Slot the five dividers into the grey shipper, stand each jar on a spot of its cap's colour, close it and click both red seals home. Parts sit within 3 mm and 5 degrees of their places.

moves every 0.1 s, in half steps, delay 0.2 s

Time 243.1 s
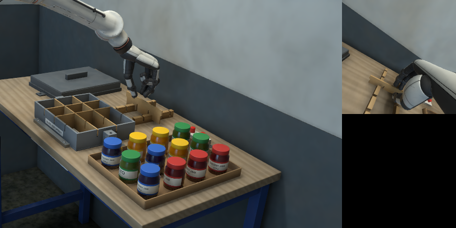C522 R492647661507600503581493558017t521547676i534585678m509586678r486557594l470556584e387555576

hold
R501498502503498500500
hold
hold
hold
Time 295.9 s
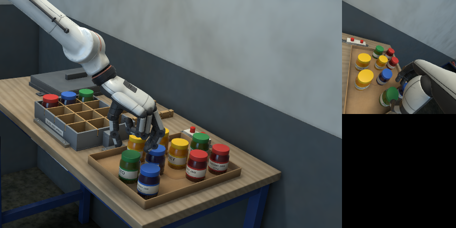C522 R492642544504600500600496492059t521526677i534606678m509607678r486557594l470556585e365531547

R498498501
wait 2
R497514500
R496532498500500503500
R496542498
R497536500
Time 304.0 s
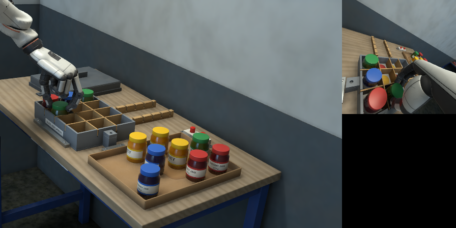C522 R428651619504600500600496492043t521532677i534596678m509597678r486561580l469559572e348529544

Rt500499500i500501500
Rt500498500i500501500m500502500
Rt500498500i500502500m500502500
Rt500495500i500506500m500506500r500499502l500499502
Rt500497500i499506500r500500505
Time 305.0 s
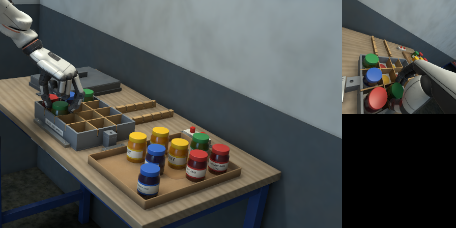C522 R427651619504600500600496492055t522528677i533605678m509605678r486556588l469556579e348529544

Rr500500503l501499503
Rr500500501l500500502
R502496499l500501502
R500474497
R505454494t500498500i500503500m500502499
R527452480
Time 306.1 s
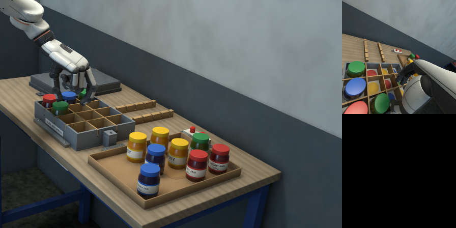C522 R442641609503600500600497492059t521527677i534607678m509607677r486557594l470555584e344530541

R589502439
R589500439
R592500437
R591500438
R591500438
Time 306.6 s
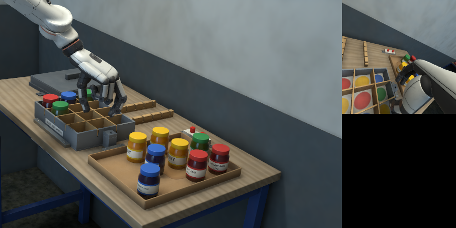C522 R467642593503600500600497492059t521527677i534607678m509607677r486557594l470555584e351529549

R589500439
R583500441
R575502447
R556500461500500497500
R535500474
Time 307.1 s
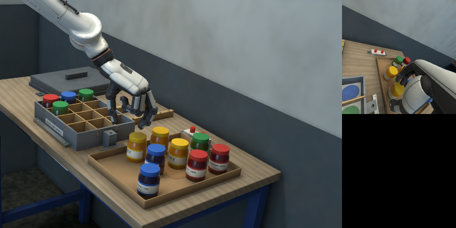C522 R492642577503600500600497492059t521527677i534607678m509607677r486557594l470555584e366531552

R518498487
R505498496499502498500
hold
R497498500
hold
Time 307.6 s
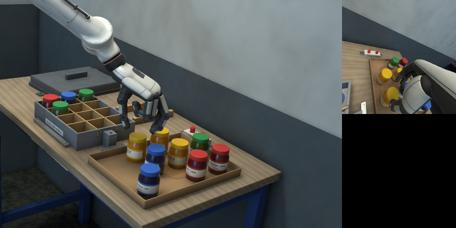C522 R495642575504600500600496492059t521526677i534607678m509607677r486557594l470555584e370532552

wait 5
R497498500
hold
hold
hold
R496520498
R494538499
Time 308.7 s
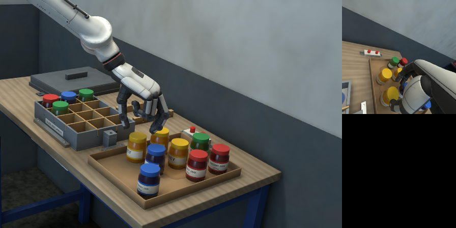C522 R495642575504600500600496492059t521526677i534607678m509607677r486557594l470555584e370532552

R494542499
R497532500
R499518498
hold
hold
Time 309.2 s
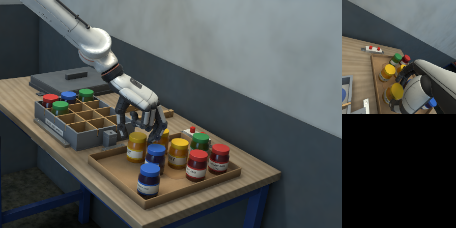C522 R494651575504600500600496492059t521527677i534607678m509607677r486557594l470555584e374533553

Rt500503500i500497500m500498500
Rt500506500i500495500m500496500
Ri500495500m500496500
Rt500504500i500495500m500496500
Rt500499500i500495500m500496500
Ri500495500m500496500
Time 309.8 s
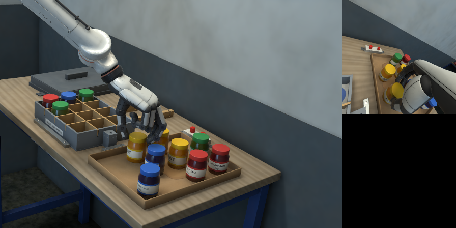C522 R494651574504600500600496492049t522531677i534602678m509603677r486557594l470555584e374533553

Ri500499500m500496501
Rt500502500i500499500m500501500
Rt500509499i500496499m500498499r500500498l500500499
Rt501516497i499492498m500494497r500500496l501500496
Rt501519496i499490497m499491497r500500496l501501496
Rr500500496l501501496
Rt501518496i499489498m500491498r500500496l501501496
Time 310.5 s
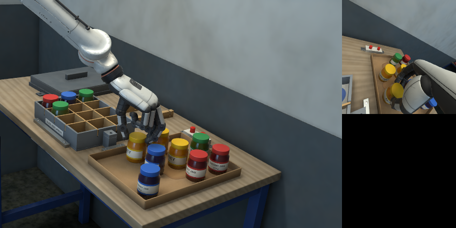C522 R494651575504600500600496492044t521533676i534597678m509599677r486557590l470556581e374533553

Rr500500496
Rr500501496l500501497
R499494498r500501496l500501497
R499472498
R497442500t502519496r499501497l500501497
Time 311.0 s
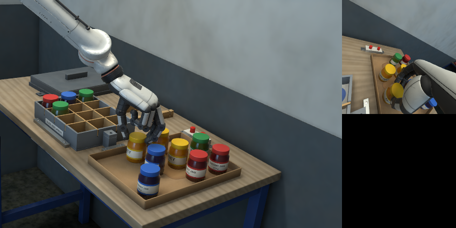C522 R494651574504600500600496492044t521533676i534597678m509598678r486558584l470558576e373533553

R497414502
R492402506r499502498l500501498
R477408522
R458428544
R438458564r500502499
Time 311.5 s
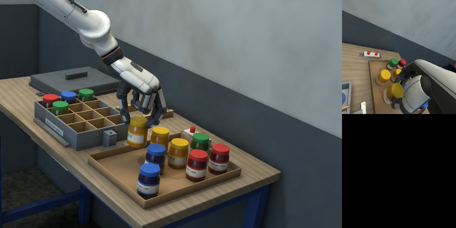C522 R492630576505600500600495491044t521533677i534597678m509598678r486559580l469559572e363530551

R426484575
R421498581
R421500581
R421500581
R422498580
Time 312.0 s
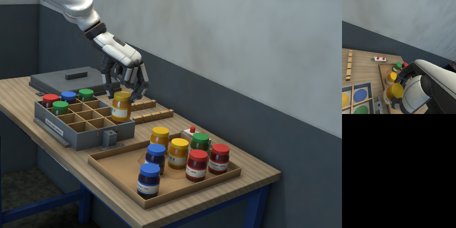C522 R473625596505600500599495491044t521533677i534597678m509598678r486561580l469559572e350529548

R420498584
R421498581
R421500581
R424504579
R436516568
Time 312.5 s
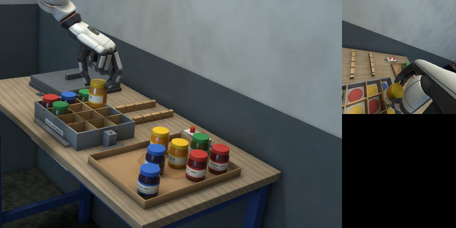C522 R452625618505600500599495491044t522533677i534597678m509598678r486561580l469559572e348529545

R449532552
R471538531
R488536511
R498520501
R500506497
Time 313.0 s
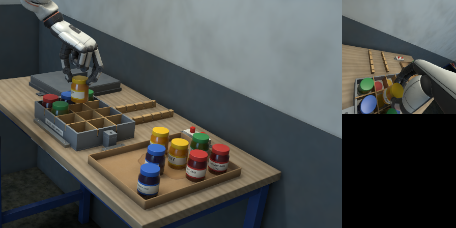C522 R440632630505600500600495491043t522532677i534597678m509598678r486561580l469559572e351529550

hold
hold
hold
R499516498
R500536500502500499500
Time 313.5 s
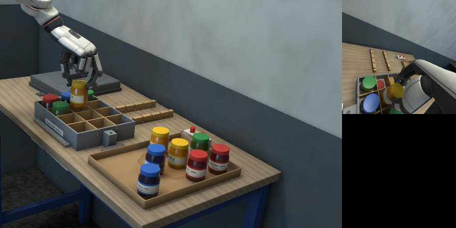C522 R440634630504600500600496492043t522532677i534597678m509598678r486561580l469559572e351529550

R502554499
R502556499
R498550497
R499532498
R499516498
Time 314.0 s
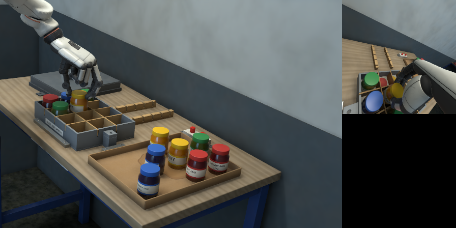C522 R441646631504600501600496492043t522532677i534597678m509598678r486561580l469559572e355530556

hold
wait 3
R500496497
hold
R500496497
hold
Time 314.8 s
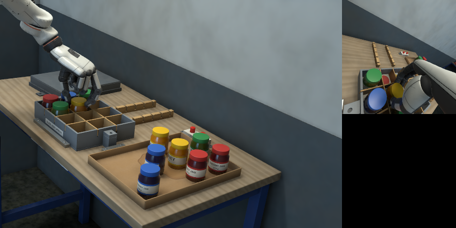C522 R441650631504600501600496492043t522532677i534597678m509598678r486561580l469559572e356530557

hold
R500500497
R500502497
R500504497
R499504498t502514497i498492498m500494498
Rt501505499i499497499m500498499
Rt500499500i500501500m500501500
